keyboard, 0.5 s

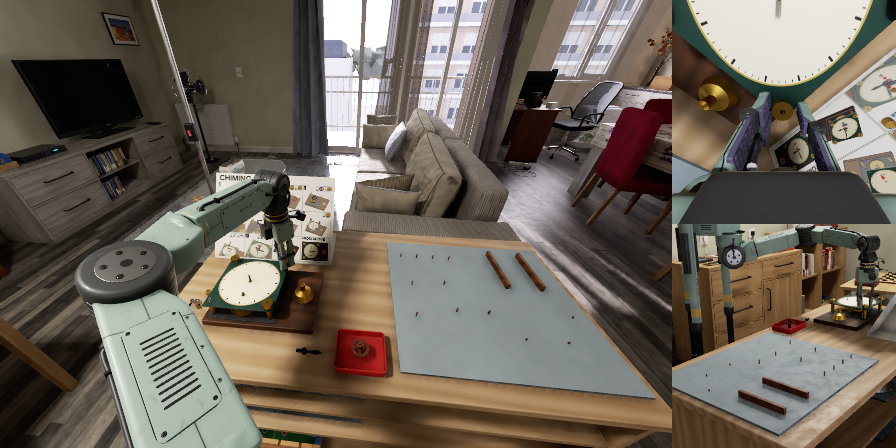R -159 511 571, 0 100 0, -61 0 79, 33. Base. Camera 604, 0 56 83, 100 0 0

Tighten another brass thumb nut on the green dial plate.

> r1 q8 x15
